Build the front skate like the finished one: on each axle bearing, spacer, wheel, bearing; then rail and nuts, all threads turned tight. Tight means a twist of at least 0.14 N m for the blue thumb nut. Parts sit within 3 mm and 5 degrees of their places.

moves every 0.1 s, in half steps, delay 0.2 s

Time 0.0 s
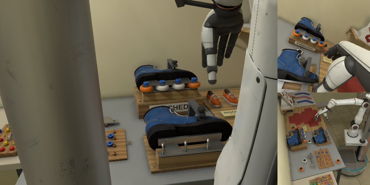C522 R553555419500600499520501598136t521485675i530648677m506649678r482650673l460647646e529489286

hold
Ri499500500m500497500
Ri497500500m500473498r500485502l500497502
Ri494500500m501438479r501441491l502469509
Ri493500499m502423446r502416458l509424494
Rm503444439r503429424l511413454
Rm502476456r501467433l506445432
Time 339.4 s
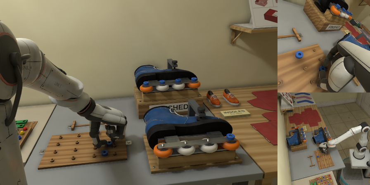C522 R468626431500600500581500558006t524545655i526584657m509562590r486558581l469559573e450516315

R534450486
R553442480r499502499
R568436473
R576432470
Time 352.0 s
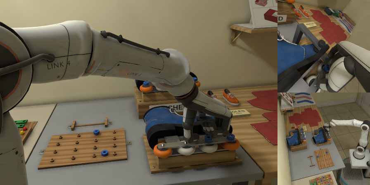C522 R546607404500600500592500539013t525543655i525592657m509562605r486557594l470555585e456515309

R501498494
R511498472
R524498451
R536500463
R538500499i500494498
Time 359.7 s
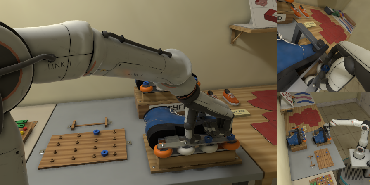C522 R547607403500600500592500539014t525543655i524594658m509562605r486557594l470555585e455515309

R499498496i501495498
R502498489
R505498485500498500500i500494498
R514500487500486500500i500494498
R521502492500474500500t500502500i499497499
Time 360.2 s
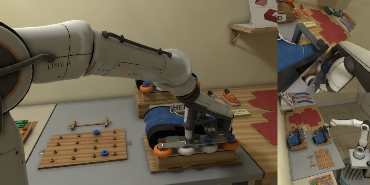C522 R547607403500600500592500539015t524542655i525594657m509562605r486557594l470555585e455515309

R515500495502480500500t500504500i500500499
R506498497i500502500
hold
Rt500500499i500497500r500500499l500500499
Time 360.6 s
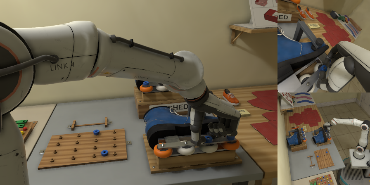C522 R550608402500600500586501551012t524544655i524591656m509562605r486557594l470555585e456515309

Rt501506496i501491497m500500497r500500497l500501497
Rt502513493i503484493m500500495r500500496l501500496
Rt502517491i503482491r500500496l501501496
Rt502516493i503485493m500500495r500500496l501501496
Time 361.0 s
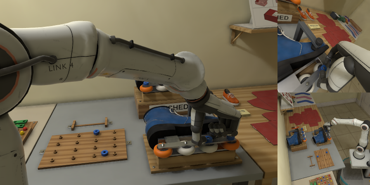C522 R550608402500600500586500551009t524546654i525589656m509562604r486557593l470555584e456515308

Rt502518492i503483492m500500496r500500496l501501496
Rm500500496r500501496
Rt502519492i503482492m500500496r499501496l500501497
Rm500500496r499501496l500501497
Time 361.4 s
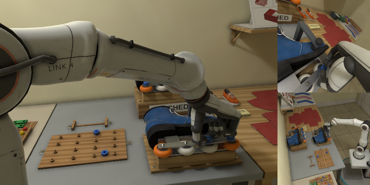C522 R550608402500600500586500551006t525547653i525587655m509562598r486557587l470557579e456515308

R500500500500502500500m500500496r499501496l500501497
R500500500498514500500m500500496r500501497l500501497
R500502498498526500500
R500502498500532500500m500502498r500502498l500501498
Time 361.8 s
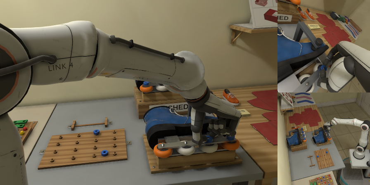C522 R550607402500600500586500551006t524547654i525586656m509562593r486558583l470558575e456515308

R500502498500534500500
R500502498500534500500
R498502498500534500500m500500499r499502499
R497502496498534500500
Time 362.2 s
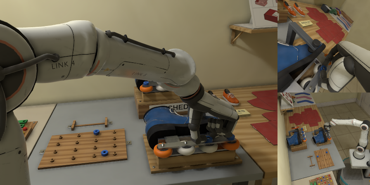C522 R550607402500600500595500531006t522547654i525586656m509564590r486559580l469559572e457516310

R497502496498534502500t507519490
R497502496500534502500
R497502496500536500500
R497502496498536500500
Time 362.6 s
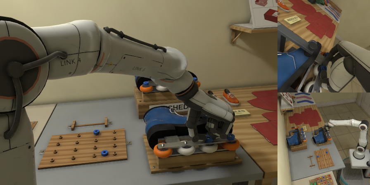C522 R550607402500600500600500507006t521547654i525586656m509564589r485561579l469559572e459516314

R497504496498534502500
R498504498498524502500
R498504498498516502500
R496504499500514502500
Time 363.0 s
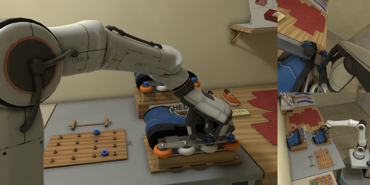C522 R550607401501600501598500482006t520548654i525586656m509564589r485561579l469559572e461517319

R500498498500496500500t509519491
hold
hold
hold
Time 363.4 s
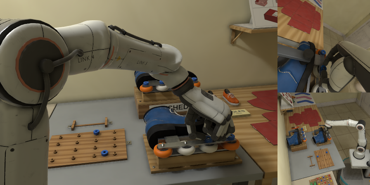C522 R550607401500600500597500476006t520548654i525586656m509564589r485561579l469559572e462518320

hold
Rt505510496i502491496
Rt500500499i500499500
Rt500499500i500501500
Rt500498500i499502500
R498502500500500500500t500497500i499503500
Rt500497500i499503500
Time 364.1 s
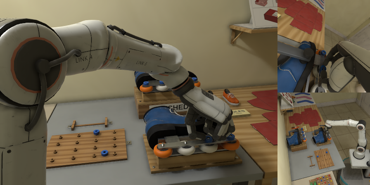C522 R550607401500600500598500478007t521547654i525586656m509564589r485561579l469559572e462517320

R500500498t501495500i499505500m500499506r500498505l501498505
Rt503496500m500499508l500498504
Ri500502500m500499508r500497510l501497508
Rm500500509l500499505
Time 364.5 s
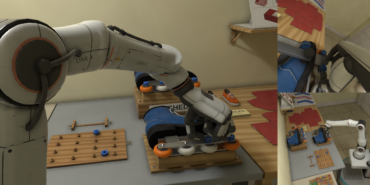C522 R550607402500600500598500478012t521543654i525590656m509563590r486560580l469559573e462517320

R500492498t501500501m500500508r500500505l501500505
R500480498m500500507r500500503l501500502
R492462503500498500500t500498500i499502500m500500503r500500503l501500502
R479446510500496500500l500500502
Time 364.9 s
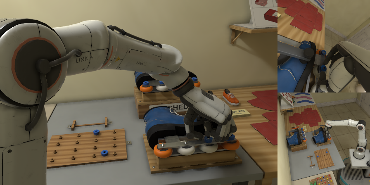C522 R550607401500600500598500478016t523540654i525593656m509562602r486558590l469556581e462517320

R459438520500490500500t500498500m500500501r500499502l500500502
R440438529500484500500i500501500
R424450538500480500500l501499501
R412470542500478500500
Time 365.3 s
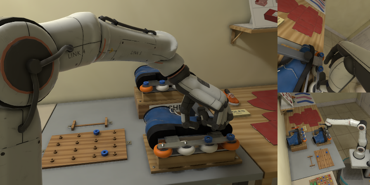C522 R544595405501600500599500483018t523539654i524595656m509562605r486557593l469556584e458516316

R409488545500478502500
R407496545500478502500
R407502545500478502500
R407506545500478502500
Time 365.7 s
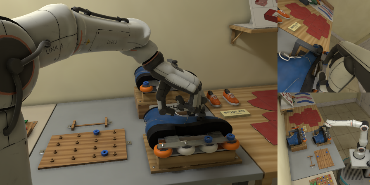C522 R528589413501600500600499497019t524538655i524595656m509562606r486557594l470555584e455516313

R407514547500478502500
R409526545501478504500
R411538545501476504500
R416544542500476502500
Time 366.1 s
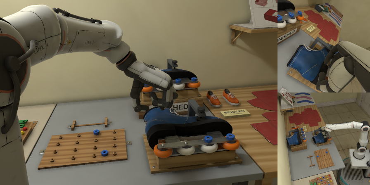C522 R508590423502600500599498514019t524538655i524595656m509562606r486557594l470555584e453516313

R418548541500478502500
R418550541503478504500
R418548541503478504500
R416548540500478502500
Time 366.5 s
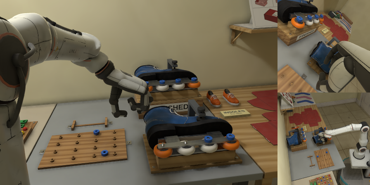C522 R489599432502600499595499530019t524538655i524595656m509562606r486557594l470555584e452516317

R416550540500478502500
R418550541503478504500
R424546538503480504500
R431542533502482502500
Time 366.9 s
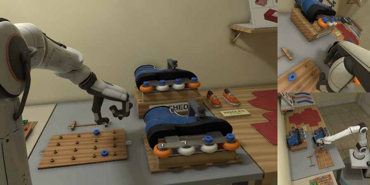C522 R471610441501600499589499545019t524538655i524595656m509562606r486557594l470555584e449517323

R444540526502484502500
R461538519
R480528512
R492512503500498502500
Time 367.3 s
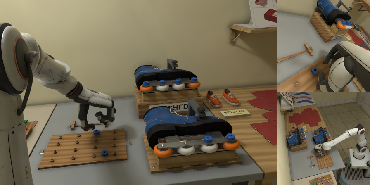C522 R456619449501600500582499557019t524538655i524595656m509562606r486557594l470555584e446520330

R500502498500498502500
R502498498
hold
hold
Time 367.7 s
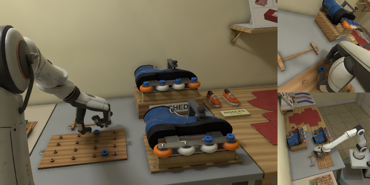C522 R453623451500600500581500559019t524538655i524595656m509562606r486557594l470555584e445520333

hold
R504498497
hold
hold
R502500500
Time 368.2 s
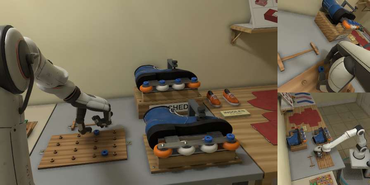C522 R453623451500600500581500559019t524538655i524595656m509562606r486557594l470555584e446520332

hold
hold
R500502498
R500506500
R500510500
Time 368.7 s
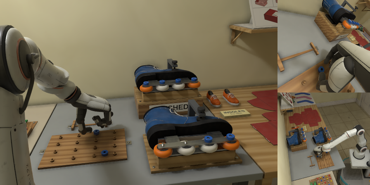C522 R453623451500600500581500559019t524538655i524595656m509562606r486557594l470555584e446520333

R502510500
R502506498
hold
hold
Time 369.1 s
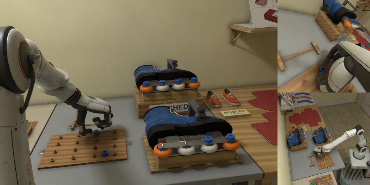C522 R453625451500600500581500559019t524538655i524595656m509562606r486557594l470555584e445521334

Rt501503500i500497500
Rt501505500i501495500
hold
Ri500495500
Rt500501500i500495500
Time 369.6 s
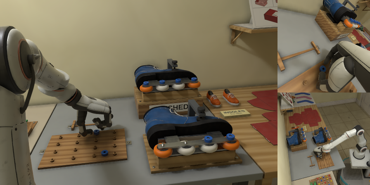C522 R453625451500600500581500559015t524541655i524593656m509562606r486557594l470555584e445521334

Rt500501500i500495500
Rt500502500i501495500
Rt500503500i501495500
Rt500504500i501495500
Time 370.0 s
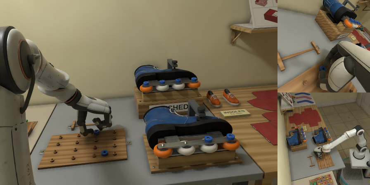C522 R453625451500600500581500559009t525544655i525587657m509562606r486557594l470555584e445521334

Rt500500499i500499500
Rt500504498i500496498m500500498r500501499l500500499
Rt501507496i501493496m500499495r500500496l501500496
Rt501509496i502491495l501501496
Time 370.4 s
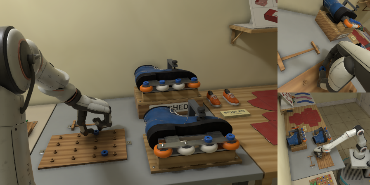C522 R453625451500600500581500559007t525545655i526584657m509562606r486557594l470555584e445521334

Rt501510496m500500495r500500496l501501496
Rt501512496i502489495m500500495r500500496l501501496
Rr500500496
Rm500500496r500501496l500501497
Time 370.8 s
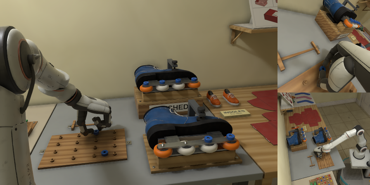C522 R453625451500600500581500559007t525545655i526584657m509562600r486557589l470556580e445521334

Rm500500496r500501496l500501497
R502496498
R502494498m500500496r500501496l500501497
R502486500
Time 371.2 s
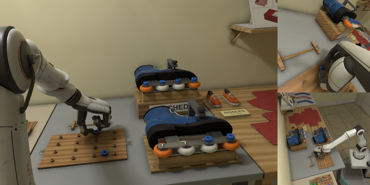C522 R453625451500600500581500559006t524545655i526584657m509562595r486557585l470557576e445521334

R502478498m500501497r499501497l500501498
R511468492m500502498r499502498l500501499
R523462484
R544456472
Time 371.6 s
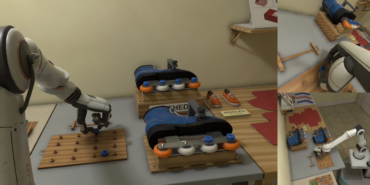C522 R453623451500600500581500558006t524545655i526584657m509562591r486558581l469559573e446520333

R560452459r500502499
R568450451
R572450450
R576450448
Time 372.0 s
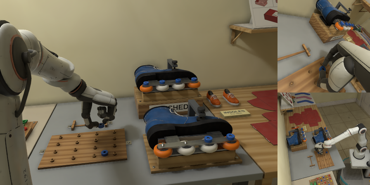C522 R462614446500600500581500559007t524545655i526584657m509564589r486560580l469559572e448518324

R576450448
R576450448
R576452448
R578454447
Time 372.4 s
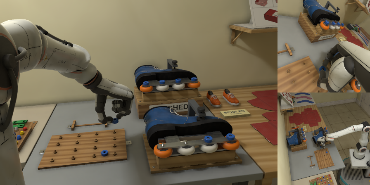C522 R477604435499600501581500559007t524545655i526584657m509564589r486561579l469559572e451515310

R580460447
R581474445
R583484444
R585492442500502498500
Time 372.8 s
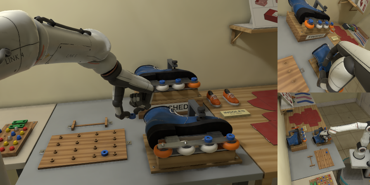C522 R494594423499600501581500559007t524545655i526584657m509564589r486561579l469559572e450515299

R585498442
R583506442
R578510447
R567520455
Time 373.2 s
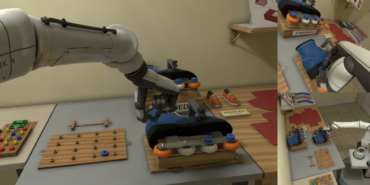C522 R512592411499600500581501559007t524545655i526584657m509564589r486561579l469559572e447516294

R555530466
R540532476
R526526485
R513514494
